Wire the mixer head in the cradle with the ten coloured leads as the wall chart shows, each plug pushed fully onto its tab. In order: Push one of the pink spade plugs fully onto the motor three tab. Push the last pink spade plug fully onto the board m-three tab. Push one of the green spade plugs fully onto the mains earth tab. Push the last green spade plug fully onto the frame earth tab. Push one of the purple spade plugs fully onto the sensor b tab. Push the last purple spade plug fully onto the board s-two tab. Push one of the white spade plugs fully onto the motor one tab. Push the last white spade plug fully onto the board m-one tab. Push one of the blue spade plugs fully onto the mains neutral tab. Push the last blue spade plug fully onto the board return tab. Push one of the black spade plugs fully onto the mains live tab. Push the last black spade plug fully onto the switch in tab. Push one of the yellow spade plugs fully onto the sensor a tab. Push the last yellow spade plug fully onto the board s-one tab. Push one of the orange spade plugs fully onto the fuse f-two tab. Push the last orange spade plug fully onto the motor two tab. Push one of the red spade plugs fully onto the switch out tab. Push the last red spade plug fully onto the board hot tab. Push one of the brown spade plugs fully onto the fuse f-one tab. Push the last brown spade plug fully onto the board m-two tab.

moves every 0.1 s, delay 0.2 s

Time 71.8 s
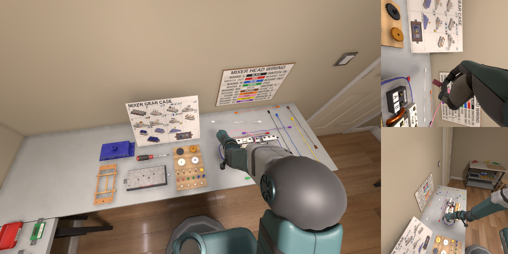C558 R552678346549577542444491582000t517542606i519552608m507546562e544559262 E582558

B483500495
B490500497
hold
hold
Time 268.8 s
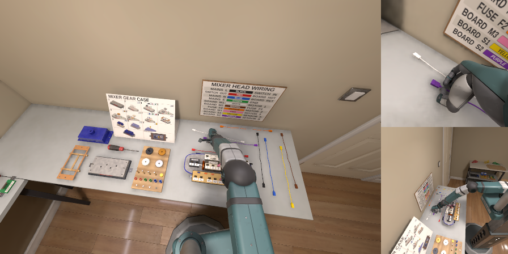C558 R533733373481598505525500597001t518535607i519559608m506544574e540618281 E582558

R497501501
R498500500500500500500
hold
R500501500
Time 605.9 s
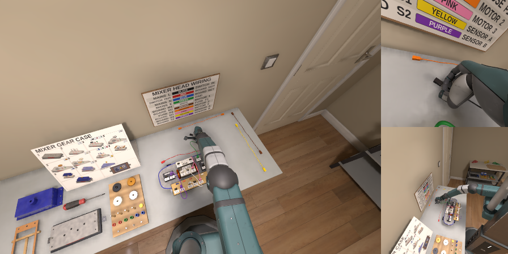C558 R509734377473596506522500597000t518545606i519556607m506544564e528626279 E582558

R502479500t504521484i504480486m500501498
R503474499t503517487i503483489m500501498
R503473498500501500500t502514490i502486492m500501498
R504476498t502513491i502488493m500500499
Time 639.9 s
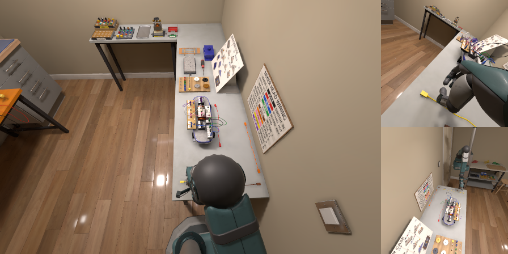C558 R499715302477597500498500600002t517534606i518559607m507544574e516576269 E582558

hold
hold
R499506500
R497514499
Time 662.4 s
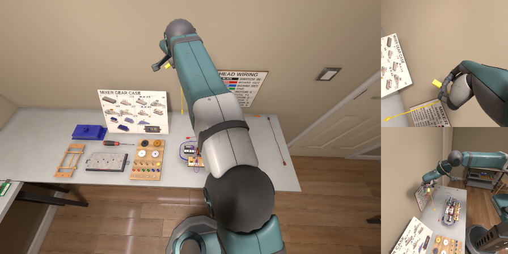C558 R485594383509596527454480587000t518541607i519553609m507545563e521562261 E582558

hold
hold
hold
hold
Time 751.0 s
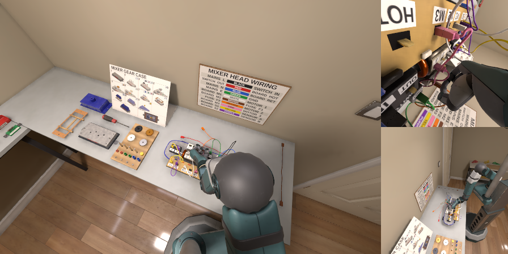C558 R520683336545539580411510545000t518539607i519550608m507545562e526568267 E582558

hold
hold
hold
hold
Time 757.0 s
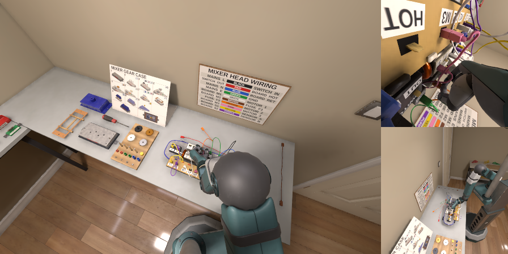C558 R520684336545540580411510545000t518540607i519550608m507545562e525570268 E582558

hold
R500499500
R500500500
hold
R500500500
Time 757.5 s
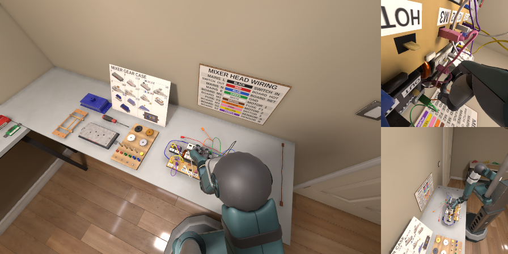C558 R520684335545540580411510545000t518540607i519550608m507545562e525569267 E582558

hold
hold
Ri506476478
Rt503520485i504483485m500500502
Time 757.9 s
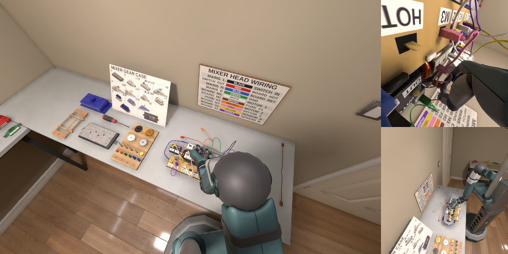C558 R520684336545539580411510545000t518540607i519550608m507545562e525570267 E582558

Rt501504495i501499495m499499504
Rt500492500i499511499m499499509
Rt500490501i498513500m499501508
Rt500490502i498513502m500500507
Rt500495500i499506501
Rt500499499i500501500
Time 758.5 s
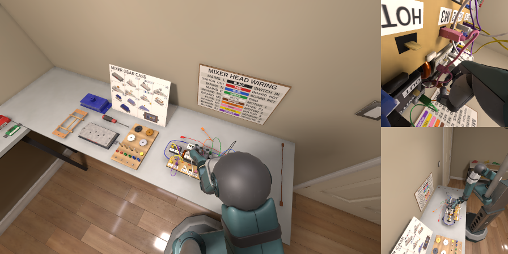C558 R520684336545539580411510545002t518534606i519559607m506544570e525570267 E582558

R500500499t500501499m500500501
R498495495
R496488492500499500500
R496478493
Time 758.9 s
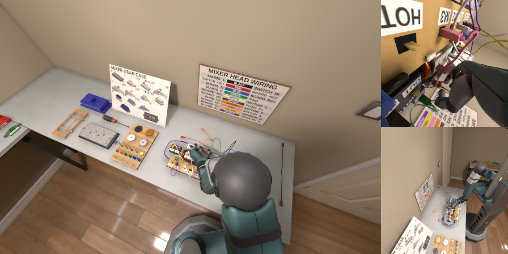C558 R520684335545540580411510545009t518530606i518564608m506544574e525569267 E582558

R497470495499500501500
R498463496494503507500
R498460496490507514500
R498464496487511520500
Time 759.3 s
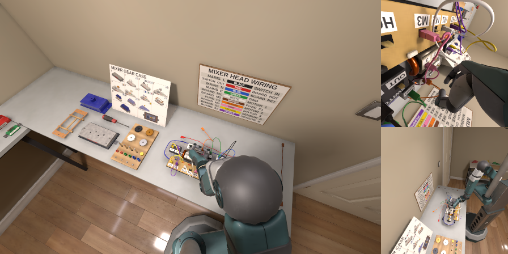C558 R518676333544540580411510544009t518530606i518564608m506544574e526561262 E582558

R499472498486514523500
R500479501487515523500
R500484502489516522500
R501487501490516521500
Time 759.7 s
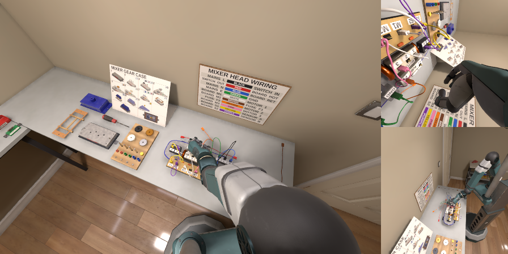C558 R517662331541564565417495556009t518530606i518564608m506544574e529546247 E582558

R501488501490515520500
R501489502491514517500
R501491502493513515500
R501492501494512513500
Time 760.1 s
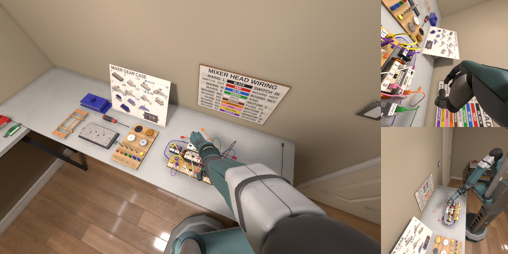C558 R517656331530584545436482575009t518530606i518564608m506544574e531541240 E582558

R501494500494511512500
R501494501496509510500
R501495501497507507500
R501497500497505505500
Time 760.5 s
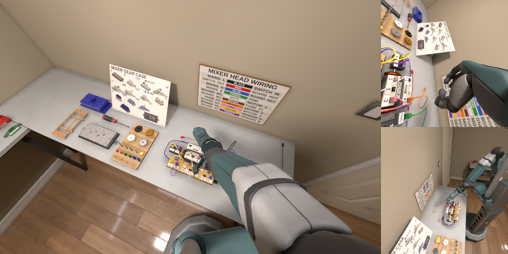C558 R517653331518593531455479587009t518530606i518564608m506544574e533539237 E582558

R501498500498504504500
hold
hold
hold
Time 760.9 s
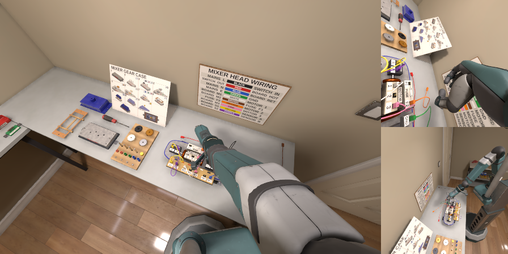C558 R517652331512596526464479591009t518530606i518564608m506544574e533539236 E582558

B497500497
B488500488
B475501475
R499500499 B461501461
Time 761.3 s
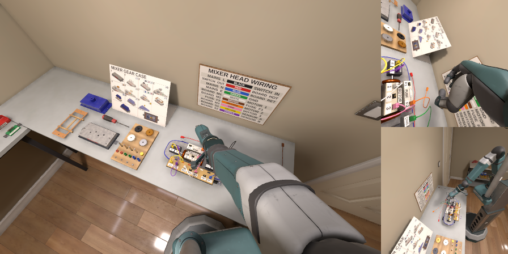C558 R517652331512596526465479591009t518530606i518564608m506544574e533539236 E582558

R499500499500501500500 B451502452
B443503444
B438503439
R500500500 B437504439
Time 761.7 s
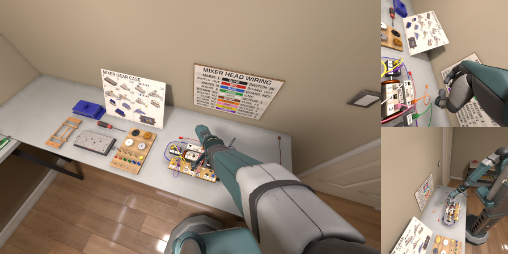C558 R517652331512596526465479591009t518530606i518564608m506544574e533539236 E582558

B438504439
B443503444
B450502452
B460502461
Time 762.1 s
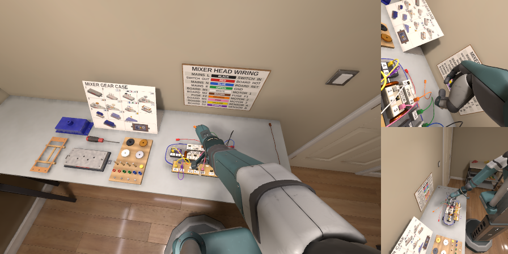C558 R518652331512596526466479592009t518530606i518564608m506544574e534539236 E582558

B472501472
B486501487
R500500500
hold
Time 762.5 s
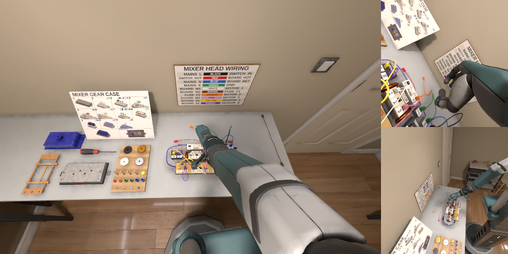C558 R518652331512596526466479592009t518530606i518564608m506544574e534539236 E582558

R500500500500500500500
hold
hold
hold
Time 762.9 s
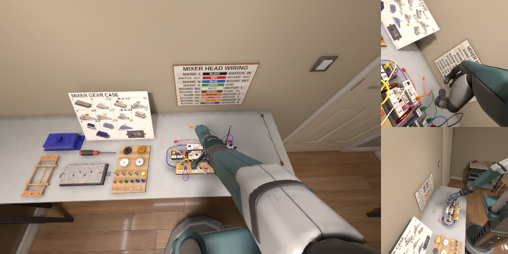C558 R517652331512596526465479592009t518530606i518564608m506544574e533539236 E582558

R500500501500501501500i500499500 B500500500
R499503509499504504500t499504500i500495500
R499506519497507507500
R498510531495512512500t500506498i501494498m500500499
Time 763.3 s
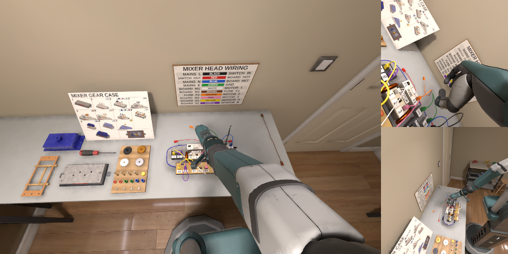C558 R517652331511596526466479592009t518530606i518564608m506544574e533539236 E582558

R497513540494516516500t500502500i500499500m500500501
R496515546494519518500t501506497i501493496m500500499
R496517549494520519500t500499501i500501501m500500501
R496520551494521519500t501504498i501494498m500500499
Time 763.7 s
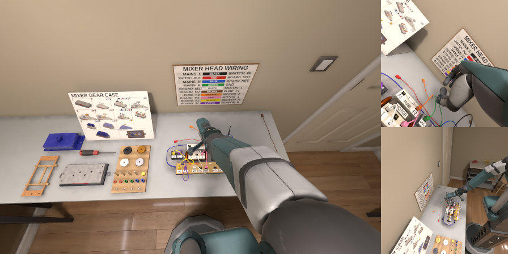C558 R516656343499598518485482597001t518535605i519558607m506544574e532545246 E582558

R496524550494520519500t500497502i499503502m500500501
R497530544495518516500
R498537537497514513500i499504502
R498544528498510508500
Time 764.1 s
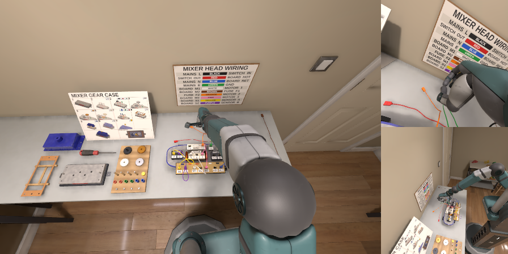C558 R513665364476596512518492598000t518538605i519555606m506543574e531560262 E582558

R499547520499506505500
R499546513
R500541508
R500534506
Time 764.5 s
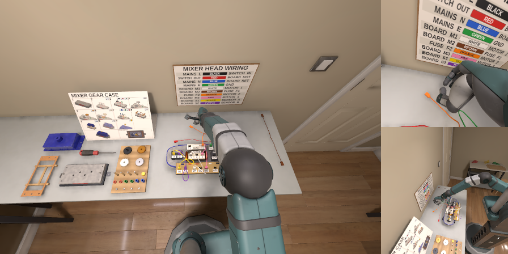C558 R511682376465593512534501594001t518535606i518559608m506544574e531579273 E582558

R500527505
R500520503
R500514502
R500507501
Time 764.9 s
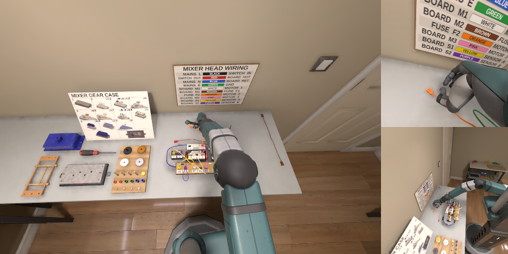C558 R511697380465593512534501594001t518535606i518559608m506544574e530593278 E582558

hold
hold
R499505501
R496512502
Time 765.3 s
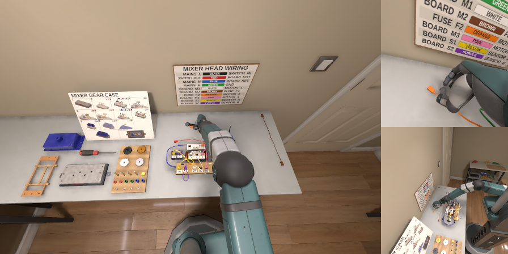C558 R511701380465593513534500594001t518535606i518559608m506544574e530596279 E582558

R494519503500499500500
R495521503
R497521502
R498518501
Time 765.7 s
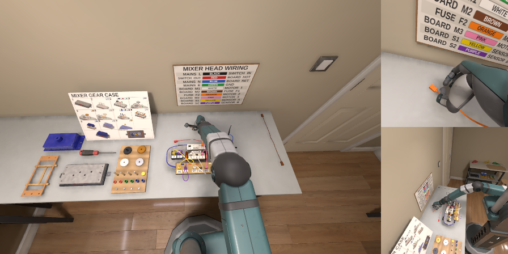C558 R509706381465593512534500594001t518535606i518559608m506544574e529601279 E582558

R499513500
R500509500
hold
R500501500
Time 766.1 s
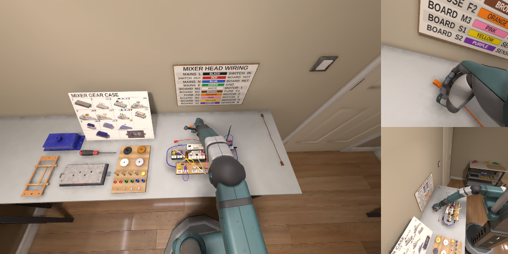C558 R508714382464593512533500594001t518535606i518559608m506544574e529609280 E582558

hold
Ri500501500
hold
R500501501
R500501503t499505500i500496500
hold
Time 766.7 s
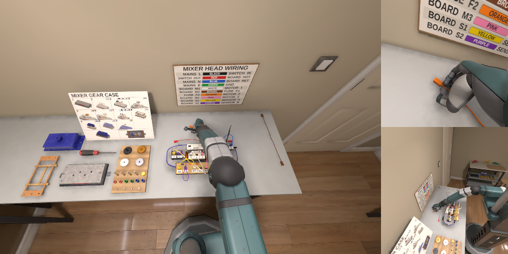C558 R508715382464593512533500594002t518535606i518559607m506544574e529610280 E582558

Rt500504500i501495500
Ri500495500
hold
Rt500502501i501496500
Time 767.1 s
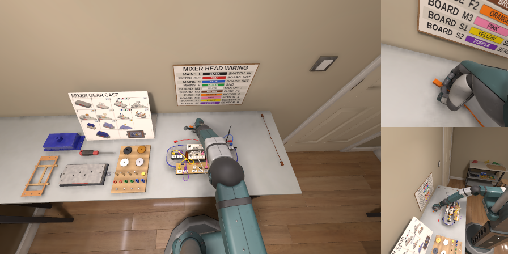C558 R508715383464593512533500594000t518539606i519555608m506544574e529611280 E582558

Rt500503500i501495499
Rt500504500
Rt501505497i501494497m500500499
Rt502516490i503485489m500500497
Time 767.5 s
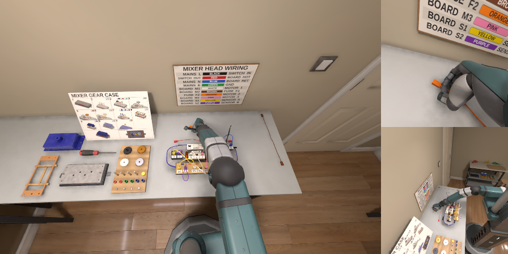C558 R508715383464593512533500594000t518539607i519553609m506543574e529611281 E582558

Rt504524481i505477480
Rt504527478i506476477m500500497
Ri506476478m500500497
Rm500500497
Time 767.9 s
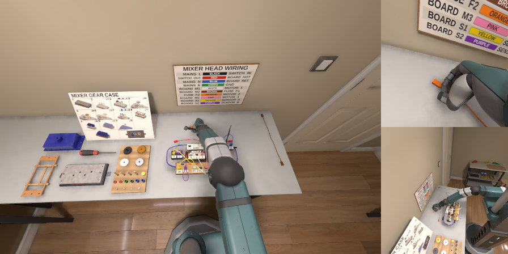C558 R508715383464593512533500594000t518540606i519551608m506544572e529611280 E582558

Rt504526479m500500497
Rm500500497
Rm500500497
Rm500500497
Rm500500497
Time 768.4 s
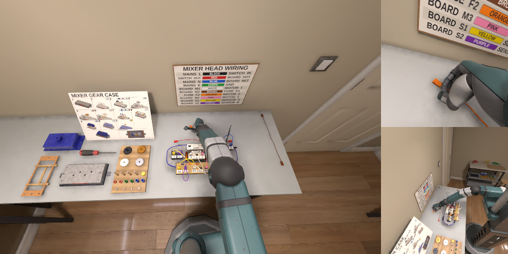C558 R508715383464593512533500594000t518541606i519551608m507544567e529611280 E582558

hold
Rm500501498
R500499499
R500494499
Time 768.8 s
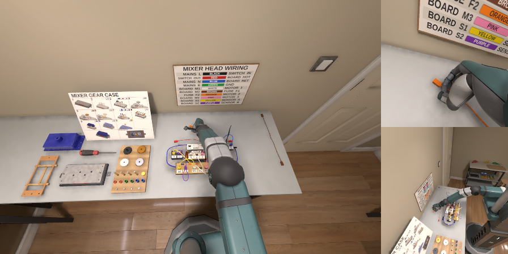C558 R508715383464593512533500594000t518541606i519551608m507544564e529611280 E582558

R500487500t504525480i506477480
R501479499t503522484i505480483m500501498
R502474498t502518487i504483487
R503473498t501515491i503486490m500501498
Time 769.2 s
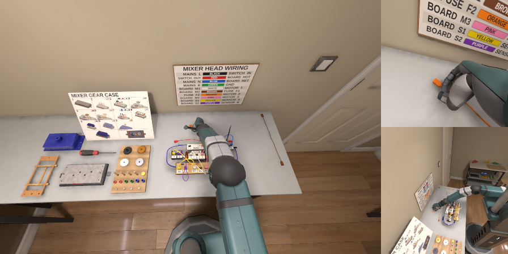C558 R508711382464593512533500594000t518541606i519551608m507545563e529608280 E582558

R503475498t501514492i503487491
R503479498m500500501
R503483498
R503487498
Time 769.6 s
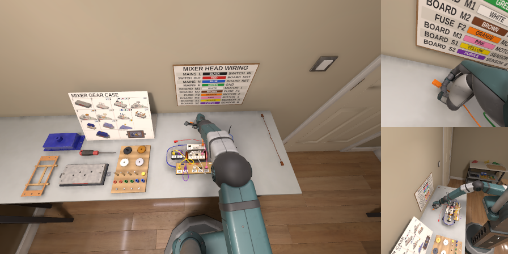C558 R509701381465593513534500594000t518540607i519552609m507546561e529598279 E582558

R502490499500501500500
R501495499
R500498499500500500500m500499501
R500500500
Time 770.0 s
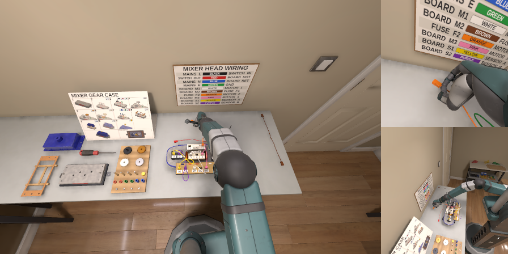C558 R511695381465593513534500594000t518540607i519552609m507546562e530592278 E582558

hold
hold
R500490498
R500479497
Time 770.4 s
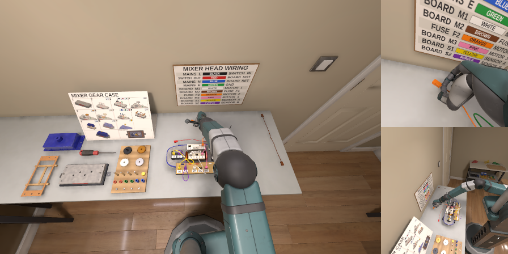C558 R511695381465593513534500594000t518540607i519552609m507545563e530592278 E582558

R500467495
R500458493
R500451491500498499500
R500449488501496497500
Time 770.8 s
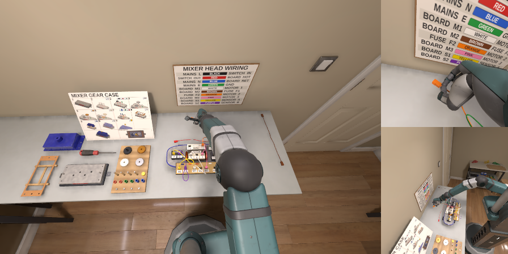C558 R511685379465593513534500594000t518540607i519552609m507545563e530586276 E582558

R499455482503489491500t502515490i504485489
R498466476506482485500t502518488i504483487
R497481474507479481500t503520485i505481484
R497493475508478480500t503523483i505479482
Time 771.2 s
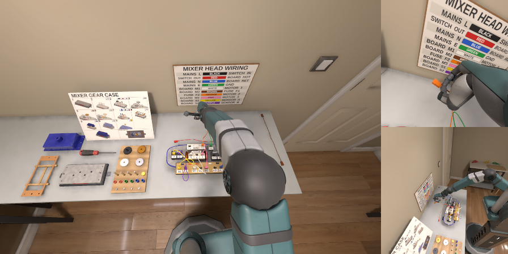C558 R511664372475596514519491598000t518540607i519551609m507545563e531565265 E582558

R497500476508478480500
R497502476508479479500t502519487i504482486m500501499
R497503475509479479500t502515490i503486489m500501498
R497503475509479479500t502514491i503487490m500501499
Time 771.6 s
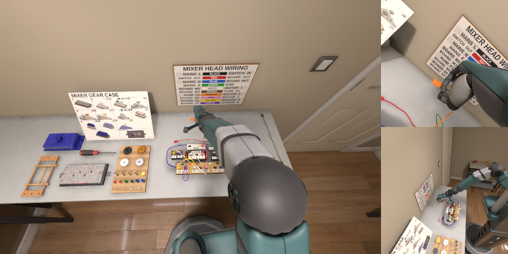C558 R511663363496598520487480597000t518540607i519551608m507545563e530559260 E582558

R498503475509480478500
R498503475509480478500
R498503474509481478500m500499501
R498504474510481478500
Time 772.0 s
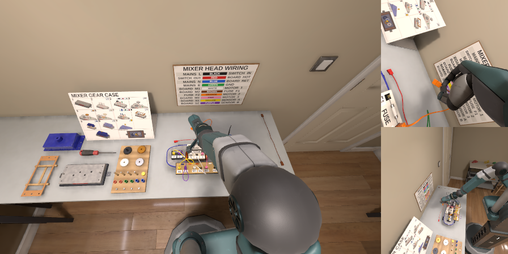C558 R511664353518592536452477585000t518540607i519552609m507546561e529554256 E582558

R499504475510481477500
R499504475510482477500
R500504475511483477500
R500505475511484477500
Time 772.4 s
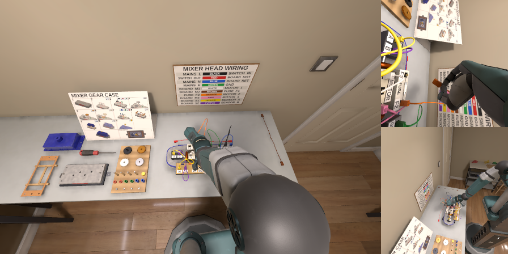C558 R511665343534576556425486564000t518540607i519552609m507545562e527551252 E582558

R500507478510486479500
R500509481509488482500
R501513484507490485500
R501517488506493488500
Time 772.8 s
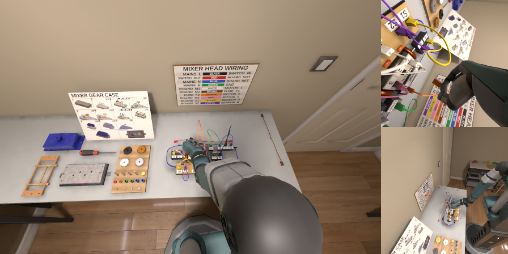C558 R511667333540551576410506543000t518540607i519552609m507545562e525552253 E582558

R501516493504496493500
R500514497501498497500
R500508499
hold
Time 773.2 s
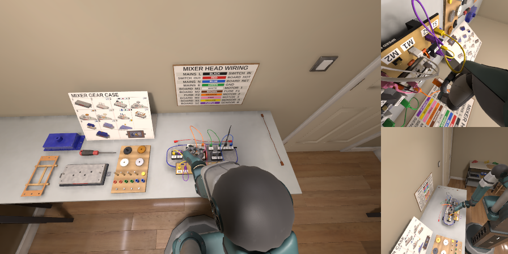C558 R511672329540541582408515537000t518540607i519552609m507545562e523556256 E582558

hold
hold
R500504499503499499500
R501508498505499498500
R501511499504499498500
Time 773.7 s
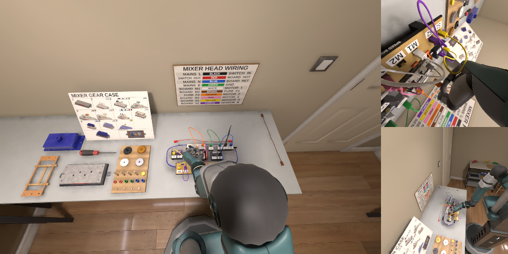C558 R511673329540541582408515537000t518540607i519552609m507545562e522558258 E582558

R501511499
R500509499
R500506500t502515490i504485489
Rt502518488i504483487
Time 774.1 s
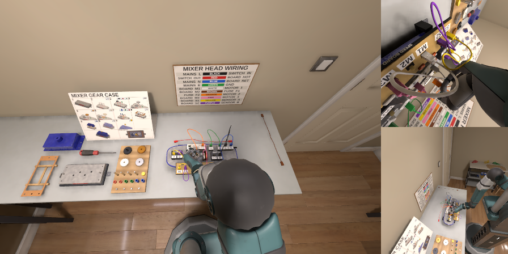C558 R512677329539536584408515536000t518540607i519552609m507545562e521563262 E582558

R500502500t503520485i505481484
Rt503523483i505479482
Rt504525480i506477479
Rt504527478i506476477
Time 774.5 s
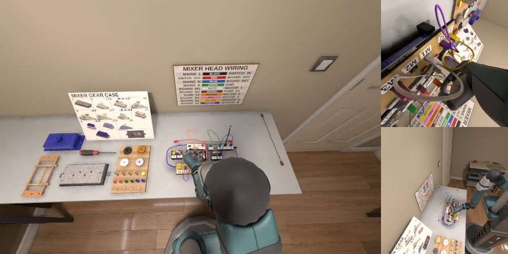C558 R511679329539536585408515536000t518540607i519552609m507545562e521564263 E582558

hold
hold
hold
hold
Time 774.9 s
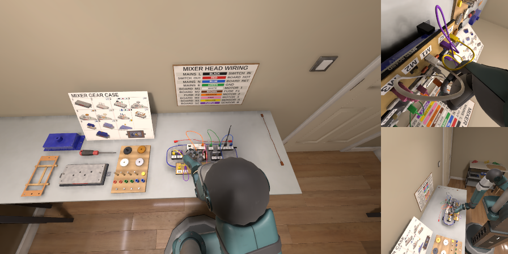C558 R511679329539536585408515536000t518541607i519551608m507545562e521564263 E582558

R501492500
R501483500
R500475500501500500500t504525479i506476478
R500471500t503522483i505479482m500501499
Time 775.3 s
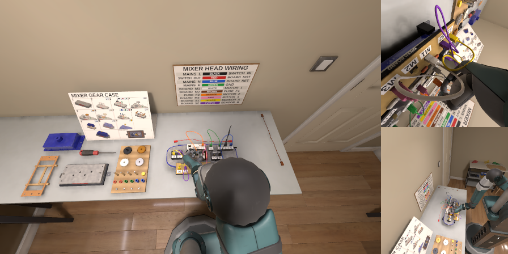C558 R511678329539537584408515536000t518541607i519551608m507545562e521563262 E582558

R500472500t502519487i504482486m500501498
R501477500t501515490i503485489
R501483500t501514491i503486490
R501487500m500500501
